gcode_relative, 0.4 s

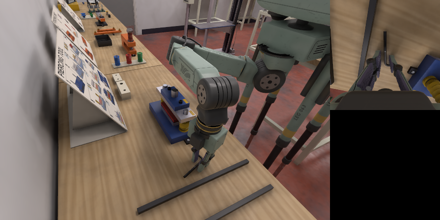R 634 169 23, 0 0 -100, 30 -95 0, 21. Base. Camera 870 406 477, -33 -69 -64, -91 41 3

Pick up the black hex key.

G91 G1 X-0.1 Y-0.3 Z-5.5
